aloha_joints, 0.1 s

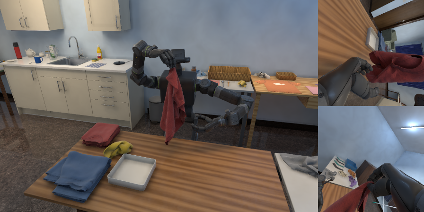R joints 121 1 -34 40 95 -73 -24, 579 78 556, 19 61 -77, 23 73 64, 0, tips 16 46 122, 21 58 126, 4 56 124, -12 51 122, -28 54 109. L joints 67 69 -57 95 149 -53 48, 509 214 199, -23 -97 13, -78 26 57, 53, tips 15 -13 124, 21 -81 126, 4 -81 125, -13 -82 122, -28 -83 109. Torso joints 182. Base. Camera 1679 341 843, -87 -27 -42, -29 96 -2
[1.164, 1.209, -0.995, 1.657, 2.606, -0.923, 0.837, 0.56, 0.015, -0.013, 0.124, 0.021, -0.081, 0.126, 0.004, -0.081, 0.125, -0.013, -0.082, 0.122, -0.028, -0.083, 0.109, 2.114, 0.023, -0.592, 0.703, 1.660, -1.269, -0.420, 0.00, 0.016, 0.046, 0.122, 0.021, 0.058, 0.126, 0.004, 0.056, 0.124, -0.012, 0.051, 0.122, -0.028, 0.054, 0.109, 0.182, 0.000, 0.000, 0.000]

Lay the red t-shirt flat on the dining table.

[1.168, 1.157, -1.015, 1.625, 2.632, -0.960, 0.921, 0.55, 0.015, -0.013, 0.124, 0.021, -0.081, 0.126, 0.004, -0.080, 0.125, -0.013, -0.081, 0.122, -0.028, -0.083, 0.109, 2.114, 0.023, -0.591, 0.702, 1.660, -1.269, -0.420, 0.00, 0.017, 0.059, 0.116, 0.020, 0.045, 0.121, 0.004, 0.052, 0.122, -0.012, 0.051, 0.122, -0.028, 0.054, 0.109, 0.182, 0.000, 0.000, 0.000]
